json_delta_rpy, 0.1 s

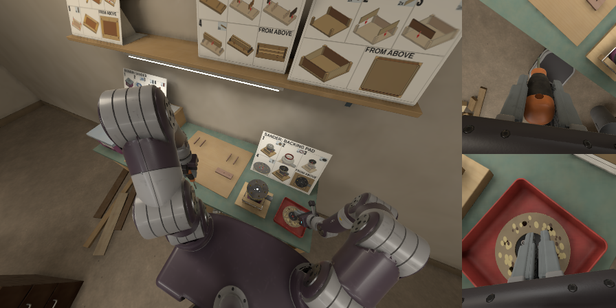R 417 -209 51, 43 37 -82, 64 -77 -1, 8. L 251 344 365, 0 1 -100, 41 -91 0, 33. Base. Camera 10 31 972, 55 25 -80, 42 -91 0

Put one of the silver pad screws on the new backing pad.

{"right": {"position": {"x": 0.2, "y": -0.4, "z": 14.8}, "grip": 0.05}, "left": {"grip": 0.00}}
